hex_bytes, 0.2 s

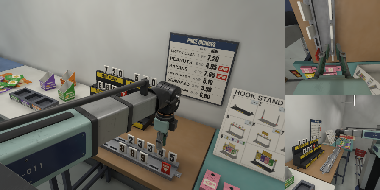R 101 530 603, -1 100 0, 50 0 87, 20. Base. Camera 612, 2 46 89, 100 -5 0

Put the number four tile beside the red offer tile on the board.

7E48018AE800800800CAA800800800
